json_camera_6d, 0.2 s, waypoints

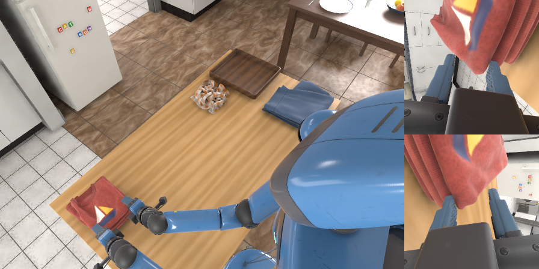R -295 282 1183, -64 -11 76, -43 -77 -47, 46. L -388 373 1118, -65 -11 76, 43 77 47, 46. Base. Camera 1213, -2 -60 -80
{"right": {"position": [-0.295, 0.282, 1.183], "rotation": [-0.637, 0.626, -0.449, -0.427, -0.772, -0.471], "gripper": 0.046}, "left": {"position": [-0.388, 0.373, 1.118], "rotation": [0.632, -0.631, 0.450, 0.429, 0.769, 0.474], "gripper": 0.046}, "base": [0.000, 0.000, 0.000]}

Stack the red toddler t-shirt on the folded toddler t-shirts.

{"right": {"position": [-0.285, 0.287, 1.173], "rotation": [-0.631, 0.631, -0.451, -0.428, -0.768, -0.475], "gripper": 0.046}, "left": {"position": [-0.379, 0.378, 1.108], "rotation": [0.633, -0.629, 0.451, 0.432, 0.770, 0.469], "gripper": 0.047}, "base": [0.000, 0.000, 0.000]}
